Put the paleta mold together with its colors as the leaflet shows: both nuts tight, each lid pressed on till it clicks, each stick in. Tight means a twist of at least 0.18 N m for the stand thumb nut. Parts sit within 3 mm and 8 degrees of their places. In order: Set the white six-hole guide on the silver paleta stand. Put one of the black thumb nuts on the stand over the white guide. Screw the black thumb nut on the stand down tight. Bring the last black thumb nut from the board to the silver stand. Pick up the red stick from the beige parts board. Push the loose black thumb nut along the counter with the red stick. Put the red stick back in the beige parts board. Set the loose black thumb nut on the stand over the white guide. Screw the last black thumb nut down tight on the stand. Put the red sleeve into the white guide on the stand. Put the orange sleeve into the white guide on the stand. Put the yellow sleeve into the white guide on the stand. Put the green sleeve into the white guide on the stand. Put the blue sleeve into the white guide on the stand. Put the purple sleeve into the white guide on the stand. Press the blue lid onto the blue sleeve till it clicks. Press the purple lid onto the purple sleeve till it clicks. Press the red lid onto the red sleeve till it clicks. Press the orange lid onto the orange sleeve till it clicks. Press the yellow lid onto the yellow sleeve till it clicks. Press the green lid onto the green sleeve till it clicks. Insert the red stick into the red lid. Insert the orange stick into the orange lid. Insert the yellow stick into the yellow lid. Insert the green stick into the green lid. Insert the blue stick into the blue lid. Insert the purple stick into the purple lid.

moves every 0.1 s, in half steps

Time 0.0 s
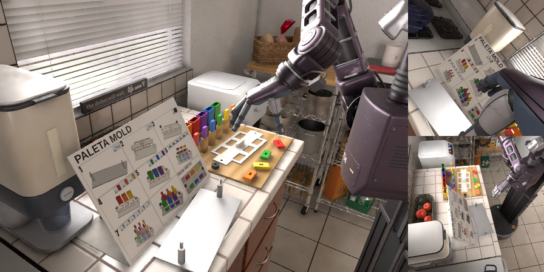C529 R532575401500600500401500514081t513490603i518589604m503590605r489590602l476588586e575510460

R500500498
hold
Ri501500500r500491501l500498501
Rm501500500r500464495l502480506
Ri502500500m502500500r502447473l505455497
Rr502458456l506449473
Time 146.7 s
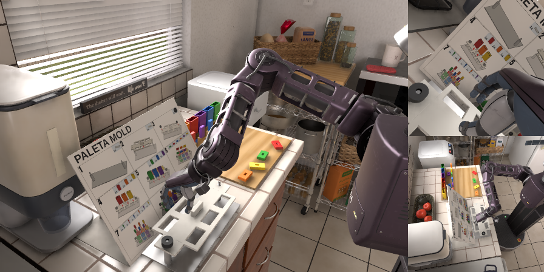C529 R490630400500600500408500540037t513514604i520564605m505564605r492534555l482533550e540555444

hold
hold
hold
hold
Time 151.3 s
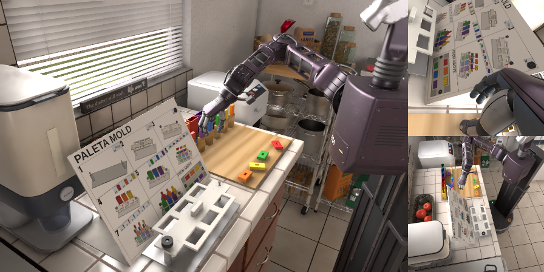C529 R512620483498600505410500456034t512516604i520563605m505562605r492534556l482533550e576562541

R497506561505462503500
R487504559503462503500
R476504556503462503500
R463504542503462503500
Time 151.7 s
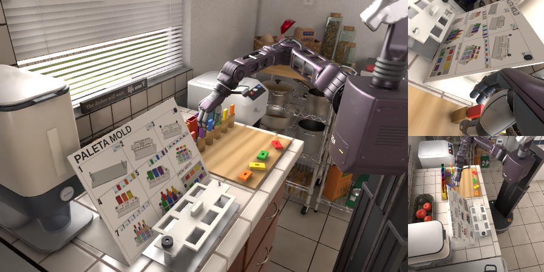C529 R509621496494600506425499434034t512516604i520563605m505562605r492534556l482533550e583566545

R450504529503462503500
R442504516503462503500
R440508510503462503500
R441516506503460505500
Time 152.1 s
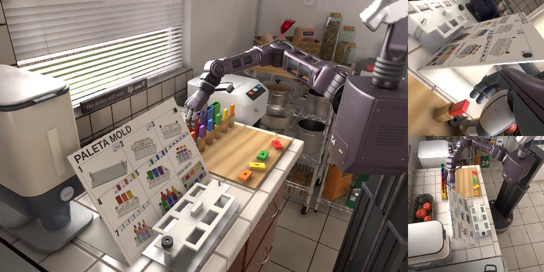C529 R497623500491599505445500416034t512516604i520563605m505562605r492534556l482533550e574568541

R446526503503462505500
R454540501503462505500
R465550501503466505500
R479550501501476504500e465524475
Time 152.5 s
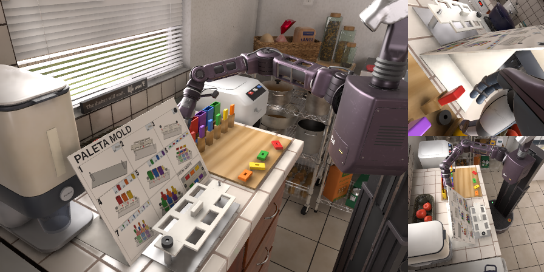C529 R488631500488599504468500405034t512516604i520563605m505562605r492534556l482533550e563574534

R492542500501488502500e483520487
R499522498e493512494
R502508499
R502500499
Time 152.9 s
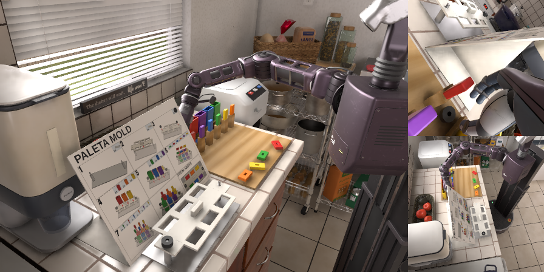C529 R487636501487599504471500404034t512516604i520563605m505562605r492534556l482533550e560576532

hold
hold
R503500495500508500500
R502502490500516500500
R502508490500514500500
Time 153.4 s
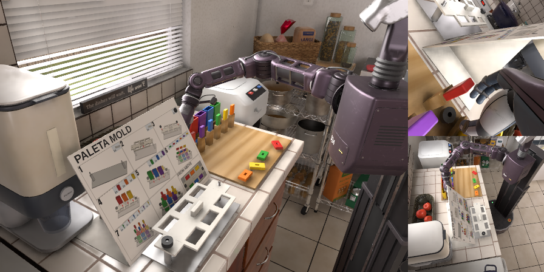C529 R487636500487599505466500406034t512516604i520563605m505562605r492534556l482533550e561576533

R503516495
R502530499
R500540498
R500544498
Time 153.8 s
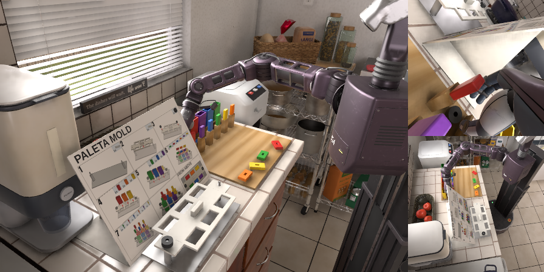C529 R487642500488599505464500407034t512516604i520563605m505562605r492534556l482533550e560579532

R500540498
R502534499
R503530497t500505500i500496500m500496500
R503524497e493504494
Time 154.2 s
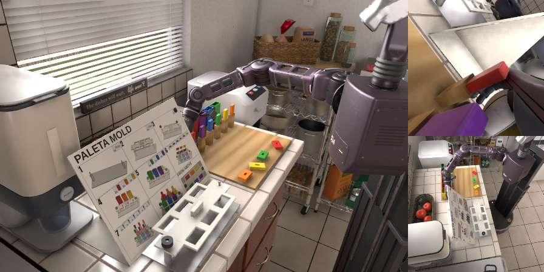C529 R487650500487599505464500407032t513517604i520562605m505562605r492534556l482533550e559583531

R502516499i500496500m500496500e497504497
R502508499t500504500i500496500m500496500
Ri500496500m500496500
Rt500499500i500496500m500501500
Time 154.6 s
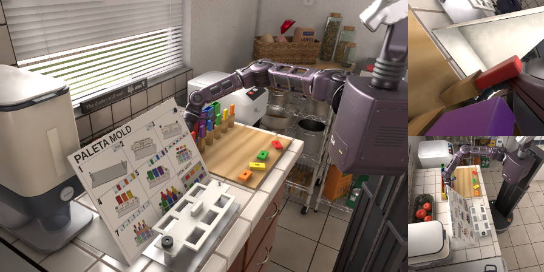C529 R487652500487599505464500407024t513521604i520557605m505557605r492534556l482533550e559584531

Rt500501500i500501500m501500500
Rt501510498i500498499m500496499r500500498
R500486498t502517496i499495499m500493498l500500498
R500462498t501512497i499494499r500500497
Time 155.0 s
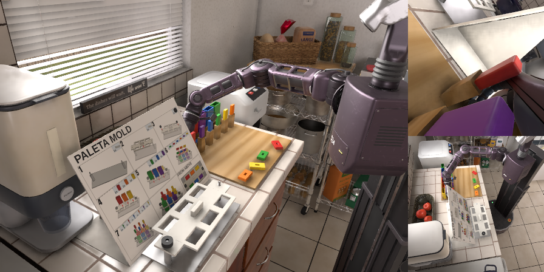C529 R487652500487599505464500407022t513523604i520557605m505558605r492534555l482533549e559583531

R500430498t501512496i499493498m500492497l501500498
R503402497r500500498l501500498
R509388496r500500498e517440513
R520388495t501514496r500500498l500500498
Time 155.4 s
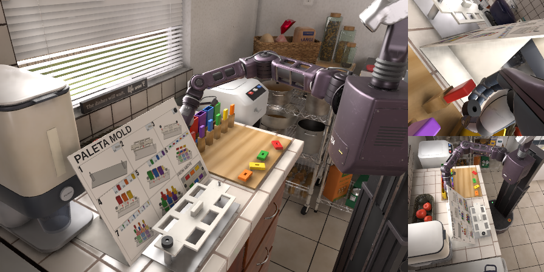C529 R487634499487599505464500407021t513522604i520556605m505557605r492534552l483533547e562574533

R543406494t501516495i499493498r500500498l500500498
R575438490t501518495i499492498m499491497r500500498
R594468488500492498500t501519494r500500498l500501498
R592492486500478500500i499491498r500501498
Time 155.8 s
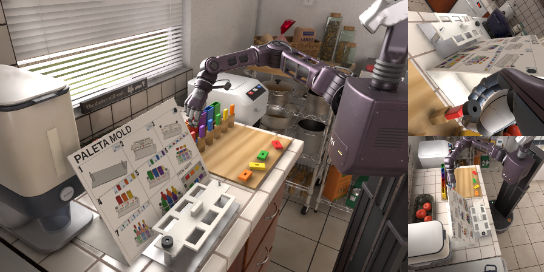C529 R500620498487599505465500406021t513523604i520556605m505557605r492533550l482533544e573568540

R577506480500466500500e542508523
R565512473500460498500e522504512
R550514463500460498500
R542516455500460498500r499501499l500501499
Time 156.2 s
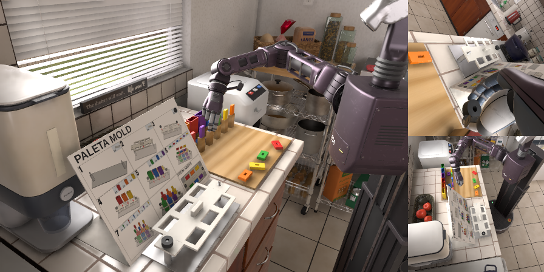C529 R514622493486599502490501401021t512523604i520555605m504557605r492534548l482534544e579569543

R533514449498460500500
R526514445498460500500
R519516441500460498500
R514514437500458498500
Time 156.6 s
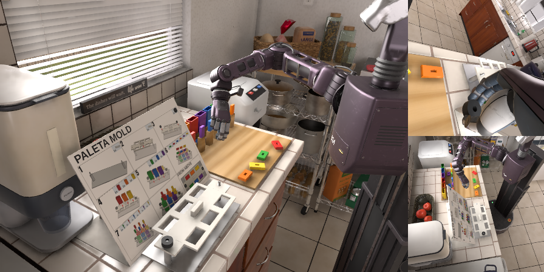C529 R520625482486599498518500402021t512523604i520555605m504557605r491535547l482535543e573570540

R508514436500460500500e445496466
R503514439500460500500
R501512438500460500500
R499512438498462500500
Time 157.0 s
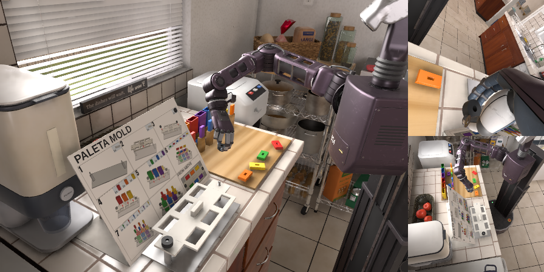C529 R520628469488599494546500411020t512523604i520555605m504557605r491535547l482535543e561570533

R497512437500462500500
R497512437500460502500
R495510437500460502500e450504444
R495512437500460500500e448504435
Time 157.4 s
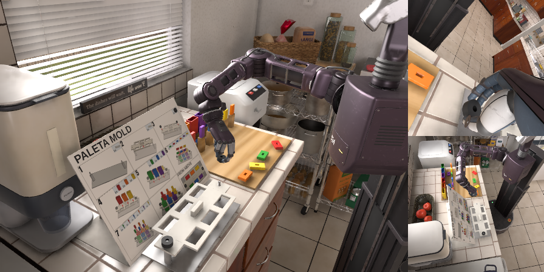C529 R519631457490599490569500428020t512523604i520555605m504557605r491535547l482535543e550572522

R495512437500462500500e451506432
R496512435500462500500
R497512439500470500500
R499510448500482502500
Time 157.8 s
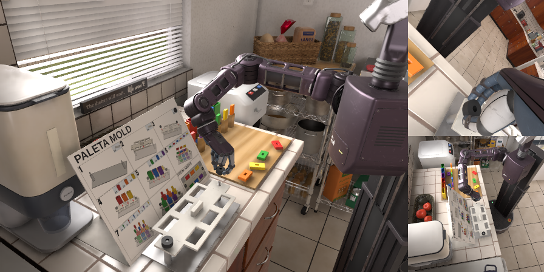C529 R518633444493599488585499448020t512523604i520555605m504557605r491535547l482535543e541574508

R501506465500492502500
R502502484
hold
hold
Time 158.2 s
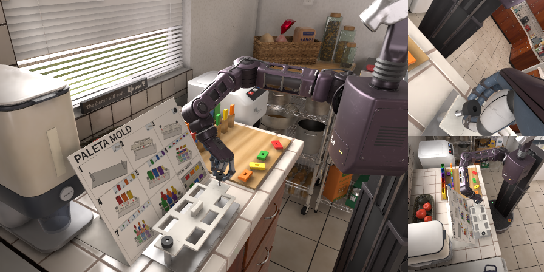C529 R518634440493599488587500451020t512523604i520555605m504557605r491535547l482535543e539575504

R503506497
R503512495502500500500
R503514497
R502512499
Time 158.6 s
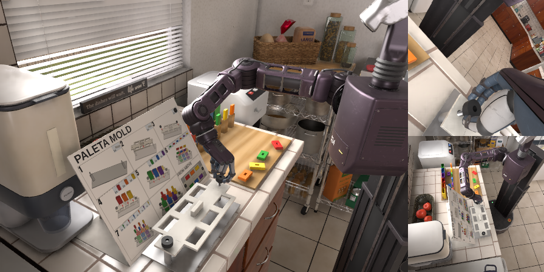C529 R518636440493599488587500451020t512523604i520555605m504557605r491535547l482535543e538576503

R502512499
R502514499
R500516498
R500518498
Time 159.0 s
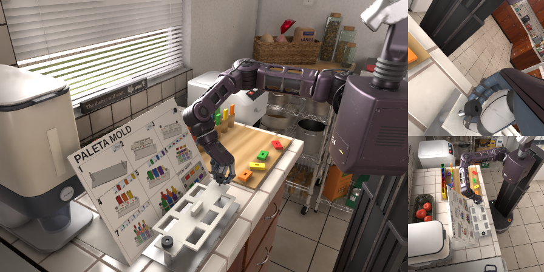C529 R518637440493599488587500451020t511523604i520555605m504557605r491535547l482535543e538577503

R500518498i498491497m501489496r500501499
R500518500500502498500
R500514500500516498500t504519494i498490497m500487495e502498509
R500500498500530500500t502513497i500495499m499490497
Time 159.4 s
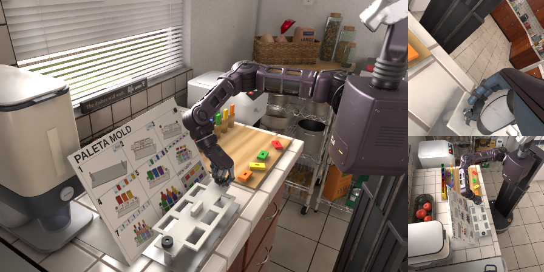C529 R517640440493599489585500447005t513531602i518548603m505550602r491536547l482535543e539578504

R507496496500536500500t501507498i501500500m499498500
R510496494500538500500t501508497i501500500
R508498494500540500500t501511496i500499500m500500501
R507498496500538500500m500499500
